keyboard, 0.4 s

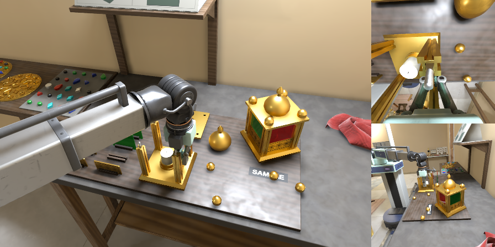R -42 581 494, 0 100 0, 96 0 -29, 2. Camera 659, -4 67 74, 100 6 0

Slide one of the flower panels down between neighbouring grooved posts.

> f2 z10
